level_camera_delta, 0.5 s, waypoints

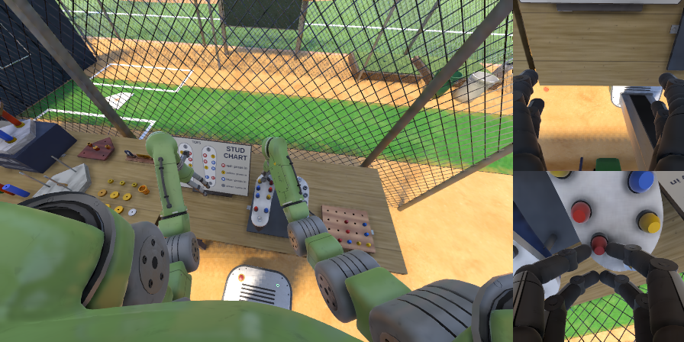R 85 714 446, 8 99 11, -83 0 57, 14, tips 18 -15 143, 18 16 145, -18 8 146, -18 -7 146. L -281 628 348, 0 100 0, 98 0 -18, 126, tips 18 74 147, 18 -74 147, -18 -74 147, -18 74 147. Base. Camera 914, 0 83 56, 100 0 0

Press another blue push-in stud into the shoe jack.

R529454490501500499506t500497503i500504501m500510501r500487500 L500501501500500500500 B500500500
